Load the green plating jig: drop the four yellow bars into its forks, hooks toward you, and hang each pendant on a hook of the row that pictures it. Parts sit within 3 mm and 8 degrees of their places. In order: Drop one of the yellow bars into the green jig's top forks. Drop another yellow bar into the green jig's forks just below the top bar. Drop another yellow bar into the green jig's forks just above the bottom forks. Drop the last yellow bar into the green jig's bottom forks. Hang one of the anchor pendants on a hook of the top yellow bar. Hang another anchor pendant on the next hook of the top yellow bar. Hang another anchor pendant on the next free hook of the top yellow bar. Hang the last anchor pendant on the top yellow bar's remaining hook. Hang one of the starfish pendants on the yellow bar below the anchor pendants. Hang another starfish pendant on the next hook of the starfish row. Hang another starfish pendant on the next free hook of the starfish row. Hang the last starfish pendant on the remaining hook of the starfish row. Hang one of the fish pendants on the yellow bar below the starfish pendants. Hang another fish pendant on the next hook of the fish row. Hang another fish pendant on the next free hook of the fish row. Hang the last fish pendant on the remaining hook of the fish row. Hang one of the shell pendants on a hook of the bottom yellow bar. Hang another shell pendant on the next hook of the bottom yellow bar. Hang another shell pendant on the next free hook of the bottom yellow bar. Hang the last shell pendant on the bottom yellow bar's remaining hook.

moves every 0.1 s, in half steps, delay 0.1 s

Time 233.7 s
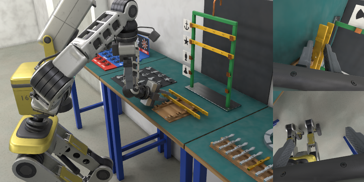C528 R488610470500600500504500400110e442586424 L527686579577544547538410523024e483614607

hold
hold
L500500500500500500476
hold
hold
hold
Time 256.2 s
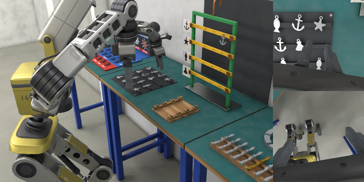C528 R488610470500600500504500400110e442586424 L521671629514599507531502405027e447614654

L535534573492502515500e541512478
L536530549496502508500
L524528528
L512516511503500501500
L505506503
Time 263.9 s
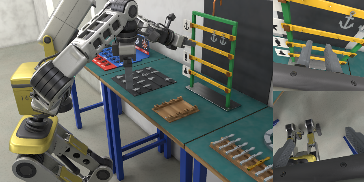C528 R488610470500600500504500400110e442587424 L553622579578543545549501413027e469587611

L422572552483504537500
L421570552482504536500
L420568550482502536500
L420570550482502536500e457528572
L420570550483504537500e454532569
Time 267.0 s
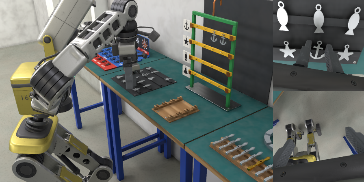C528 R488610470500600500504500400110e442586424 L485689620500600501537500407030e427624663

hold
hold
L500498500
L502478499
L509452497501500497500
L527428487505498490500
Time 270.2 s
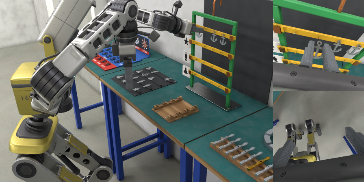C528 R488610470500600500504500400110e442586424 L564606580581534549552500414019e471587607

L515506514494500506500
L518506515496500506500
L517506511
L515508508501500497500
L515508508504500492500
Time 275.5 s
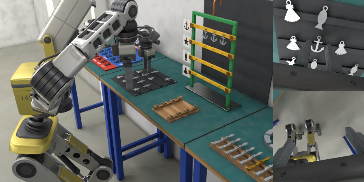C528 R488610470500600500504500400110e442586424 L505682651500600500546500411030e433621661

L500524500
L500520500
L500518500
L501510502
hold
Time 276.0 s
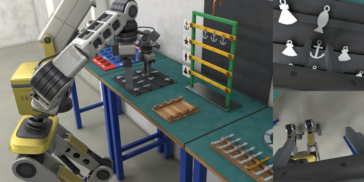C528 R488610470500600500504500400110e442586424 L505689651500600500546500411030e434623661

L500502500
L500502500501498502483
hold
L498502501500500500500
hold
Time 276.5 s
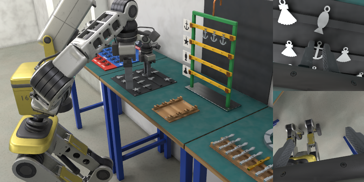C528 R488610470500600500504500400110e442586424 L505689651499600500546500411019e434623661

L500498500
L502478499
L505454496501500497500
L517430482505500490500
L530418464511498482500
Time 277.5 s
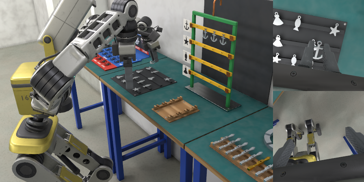C528 R488610470500600500504500400110e442586424 L518661636526595515547501412019e437615659

L553424438518498466500
L553424438518498466500
L553424438516498467500
L552422436517500469500
L550420436519500468500e538452451
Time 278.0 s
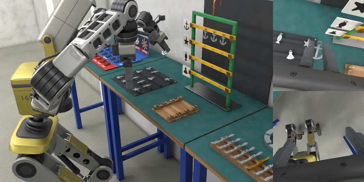C528 R489610470500600500504500400110e442586424 L532641619552580531550501413019e448605650

L550422436518498466500e538452445
L550422436518498466500e537456441
L550420436519498468500
L548420437517498469500
L550424441517500469500
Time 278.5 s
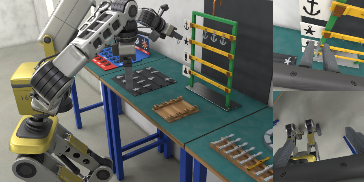C528 R488610470500600500504500400110e442586424 L545619602572555544551501414019e458593635

L550432447516500471500
L543456466512500479500
L535478484508500487500
L520492497504500492500
hold
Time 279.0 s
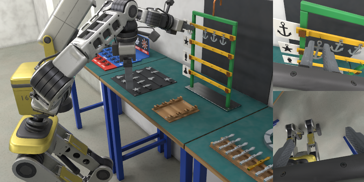C528 R489610470500600500504500400110e442586424 L557607592580535549552500415019e466588621

hold
hold
L509504508
L519506513497498499500
L522510514
L516508509
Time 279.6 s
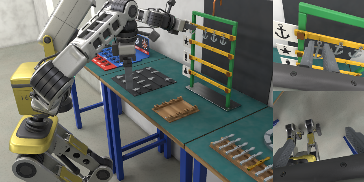C528 R488610470500600500504500400110e442586424 L559607594580534549552499415019e467589621

L513506506503502495500
L511506507507502489500
L511506507508500487500e502502499
L508506506509500484500e501500497
L507502502510500486500
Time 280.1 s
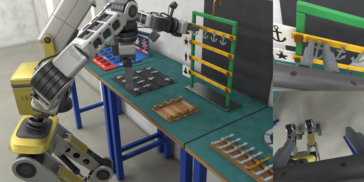C528 R489610470500600500504500400110e442586424 L562609596582527550552499415019e468591621

L505502503507500489500
L503502501504500492500
hold
hold
hold
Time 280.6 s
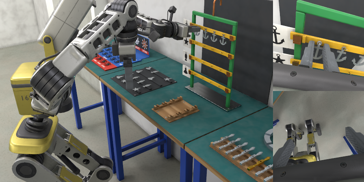C528 R488610470500600500504500400110e442586424 L564610596584517551552499414019e468592621

hold
hold
L501500502
hold
L501500502
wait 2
L501500502500500500510
L501500502500500500508
hold
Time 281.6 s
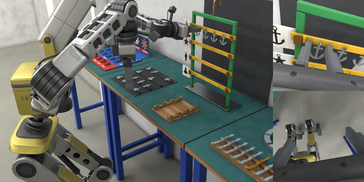C528 R488610470500600500504500400110e442586424 L563610597584517551552499414027e468592621

hold
L492498494
L476496485
L458504483498500507500
L447522488492502515500
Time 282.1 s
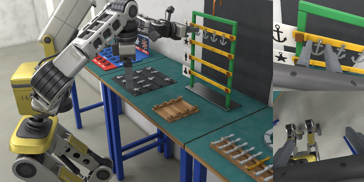C528 R489610470500600500504500400110e442586424 L560609595584518551552499414027e467591621

L448542503489504523500
L455558517487504530500
L462566526484504535500
L465568529484504535500
L465568529484506535500e477516539
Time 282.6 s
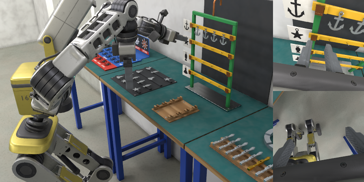C528 R488610470500600500504500400110e442586424 L548623598578544545549502413027e462592630

L465568527484506535500
L462566526484504535500
L462566526484504535500
L463566527484506533500
L463564527484506533500
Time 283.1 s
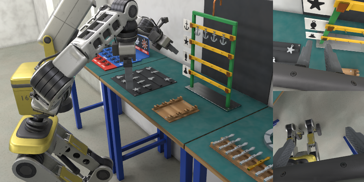C528 R488610470500600500504500400110e442587424 L537642606560574531543503410027e456600642

L460564526484504535500
L460564526484504535500
L461564528484504535500
L463562527486504534500e486522520
L465562529486506534503e490520514
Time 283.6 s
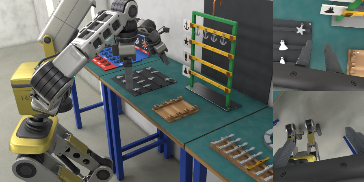C528 R488610470500600500504500400110e442587424 L527658612537591518538503408027e452607648

L469562532484506535500e494524513
L479562539484504533503e501526508
L493560547486504532500
L518550553488504527509
L546536556492504520500
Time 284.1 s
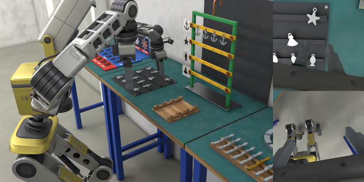C528 R488610470500600500504500400110e442587424 L522674623507600504533501406042e452613651

L552530548495502510500
L538530531497500505500
L520522516
L508510506
L503502501502500499503
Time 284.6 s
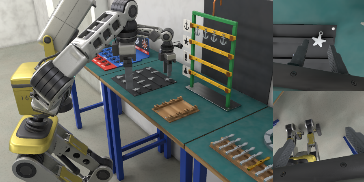C528 R489610470500600500504500400110e442587424 L531682632499600500532500405042e461618645

hold
hold
hold
hold
L502512499
L501524497499502498500
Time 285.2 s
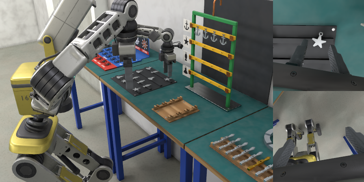C528 R488610470500600500504500400110e442587424 L532682632500600500532500405045e461618645

L501528497
L500524500
L500520500
L500516500
L500510500
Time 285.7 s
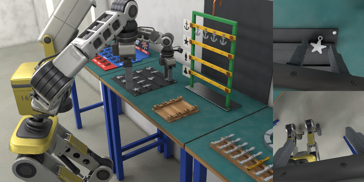C528 R488610470500600500504500400110e442587424 L532688631500600500531500405045e462621645

hold
hold
L500500500500500500483
hold
hold
hold
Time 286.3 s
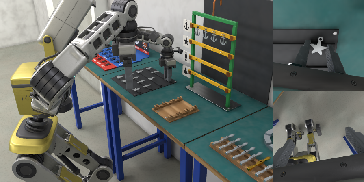C528 R488610470500600500504500400110e442587424 L532689631500600500531500405034e462621645

L500488500e499488498
L497466499
L482452483
L456450462501498497500
L443458443504498492500
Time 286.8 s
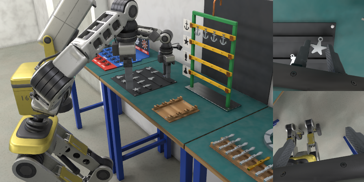C528 R489610470500600500504500400110e442587424 L529682629501600500532500405034e460618646

L443466426506498487500
L463468415509496482500e481474506
L491460410511496475500e506464485
L518454411513496470500
L539450417514494468500
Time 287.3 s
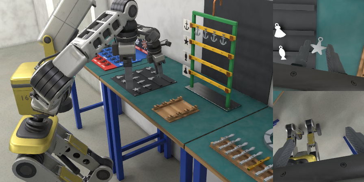C528 R488610470500600500504500400110e442586424 L520671608518598509535502406034e454611649

L556446424514494466500
L565444431514494466500
L570446434516494465500
L574446437516494465500e543464422
L574444437516494465500
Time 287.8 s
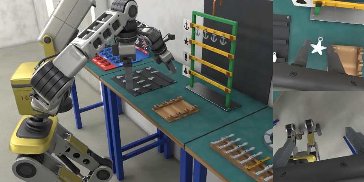C528 R488610470500600500504500400110e442586424 L536657589546586524541504409034e465602634

L572442438516494465500
L572444438516494465500
L572444438516496465500
L571442436516496465500
L571442436516494465500
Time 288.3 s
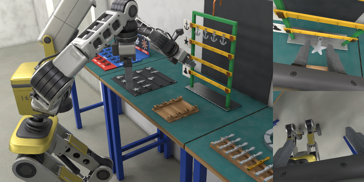C528 R488610470500600500504500400110e442586424 L556642572568563538547503412034e475596611

L571444440516494467500e518506397
L570448445514494468500e514516398
L564460457512496473500e509524415
L551478476509498482500
L534492495505500490500
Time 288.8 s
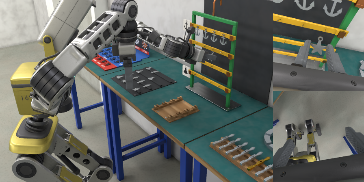C528 R488610470500600500504500400110e442586424 L574629557580537548552500414034e480599584

hold
hold
hold
hold
L511504507
L519508513501498502500
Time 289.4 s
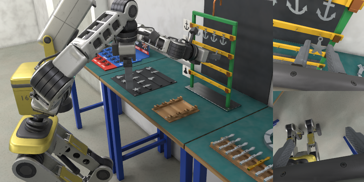C528 R488610470500600500504500400110e442586424 L577628557581534548551500414034e481602581

L521512512
L516510509502500499500
L513506508503502497500
L513506508506502492500
L513506506508500487500
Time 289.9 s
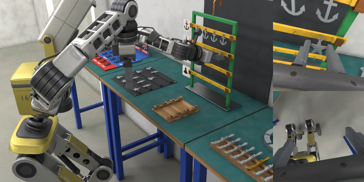C528 R488610470500600500504500400110e442586424 L581630560581533549552501414034e482606579

L510506505509500484500
L508504504509500484500e507518502
L506504504508500487500
hold
hold
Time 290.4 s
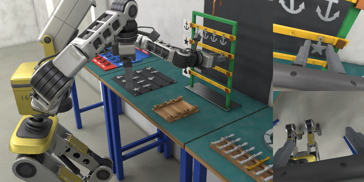C528 R488610470500600500504500400110e442586424 L584632562584519551552501414034e483609580

hold
L500500500500500500510
L500500500500500500508
hold
hold
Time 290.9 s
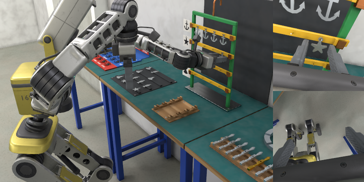C528 R489610470500600500504500400110e442586424 L584632562584518551552501414042e483610579

L490498495
L474494486
L452498484497500505500
L432512498492498513500
L420528519486498522500
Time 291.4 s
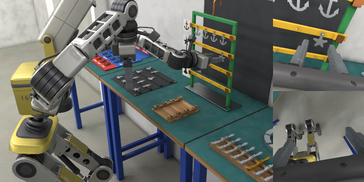C528 R489610470500600500504500400110e442586424 L577632559584521551552501414042e482606582

L417542537482498527500
L419548547479498532500
L420550550478498535500
L420550550478498535500e478490586
L419550549479498532500e475494582
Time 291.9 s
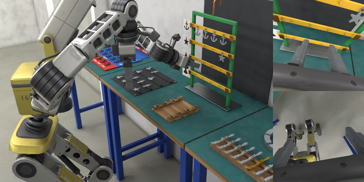C528 R488610470500600500504500400110e442586424 L555643569574550545552500415042e479599603

L419550549479498532500e473502581
L419548549478498535500
L417548547478498535500
L417548547480498534500
L417548547480498534500
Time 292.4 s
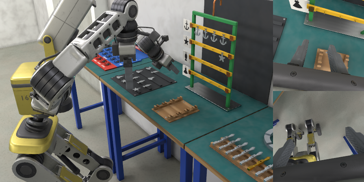C528 R488610470500600500504500400110e442586424 L531657583552579533554500416042e469601628

L417546547477500533500
L416546545477500533500e448526570
L416546545480498534500
L416544545480498534503
L416544545479498532500
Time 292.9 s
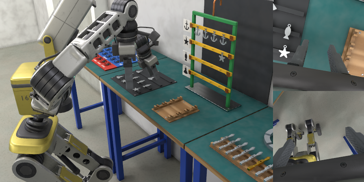C528 R488610470500600500504500400110e442587424 L511667594528594518554500416043e458607644

L418544545481498532500
L421544542481500532500
L436542535486500526500
L457540523491500516500
L479528512494500508500
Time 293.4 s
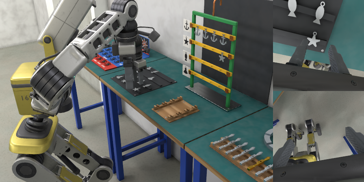C528 R488610470500600500504500400110e442587424 L491679605503600501555500416045e442618657

L493514504
L500502500501498502500
L500500500
hold
L501506502
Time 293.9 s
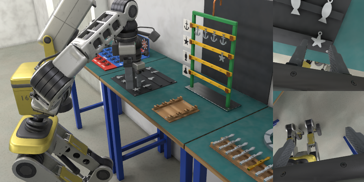C528 R489610470500600500504500400110e442587424 L489682606500600500555500417045e440620658

L503518501e502498499
L503526501
L500526500
L500522500
L500518500
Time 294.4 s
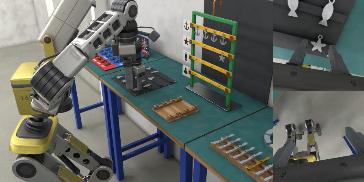C528 R488610470500600500504500400110e442586424 L489687606500600500555500417045e441621658

L500514500
hold
hold
hold
L500502500500500500483
hold
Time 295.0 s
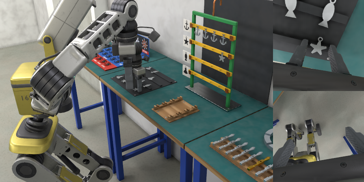C528 R488610470500600500504500400110e442586424 L489689606500600500555500417045e441622658

hold
hold
L500490500
L502468499
L516444492504500494500
L538430481510500486500
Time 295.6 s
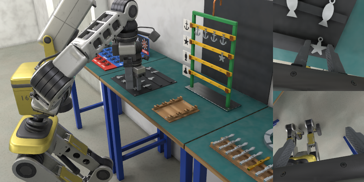C528 R489610470500600500504500400110e442587424 L490686606500600500555500417034e441621658

L560430471516502478500e545454470
L574440464518502471500e552452461
L582446462519502468500e556456454
L584448461519500468500e556460447
L583448459519500468500
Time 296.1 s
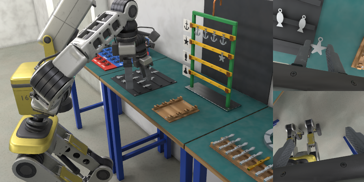C528 R488610470500600500504500400110e442586424 L506669598521597513554500416034e452610650

L581446460519502468500
L581446460519502468500
L581446460521502468500
L581446460521502468500e538468430
L581444460519502468500
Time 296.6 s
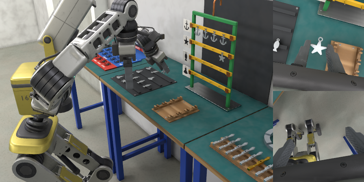C528 R488610470500600500504500400110e442586424 L528655588547583530554500416034e466602633

L581444460519502468500
L581444458519502468500
L579444458521500468500
L579444458521500468500
L578446461519502468500
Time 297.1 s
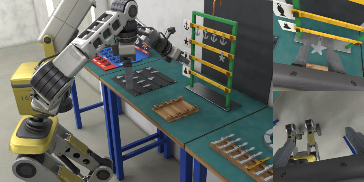C528 R488610470500600500504500400110e442587424 L550640576568559542553500415034e474596614

L579450465518502471500e518500428
L569462474515502476500
L553480488509502484500
L534496501506502492500
hold
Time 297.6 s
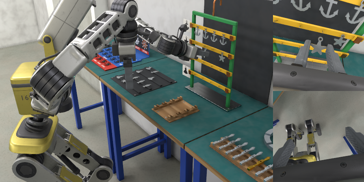C528 R489610470500600500504500400110e442586424 L568629568580536549552500415034e479598597

hold
hold
L501500502
L506502504
L514504510
